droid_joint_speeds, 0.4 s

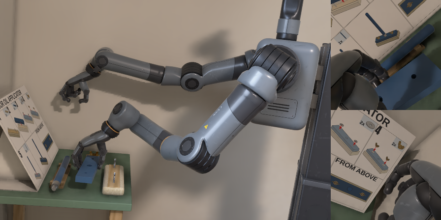R joints 65 11 -15 40 23 -63 10, 806 -134 220, -1 0 -100, 99 17 -1, 17, tips 17 23 108, 26 70 108, 6 44 75, -13 40 67. L joints 28 13 -41 82 -4 -76 65, 624 75 61, 0 -1 -100, -96 -28 1, 46, tips 17 -15 124, 26 -78 125, 6 -78 124, -15 -78 121. Torso joints 728. Base. Camera 93 1247 527, 23 -95 -19, -96 -26 11

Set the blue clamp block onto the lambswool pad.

[0.02, 0.00, 0.00, -0.04, 0.01, 0.02, -0.01, 0.82, 0.000, 0.000, 0.000, 0.000, 0.000, 0.000, 0.000, 0.000, 0.000, 0.000, 0.000, 0.000, -0.17, 0.03, 0.02, 0.67, -0.13, -0.64, 0.08, 0.67, 0.000, 0.000, 0.000, 0.000, 0.000, 0.000, 0.000, 0.000, 0.000, 0.000, 0.000, 0.000, -0.001, 0.000, 0.000, 0.000]
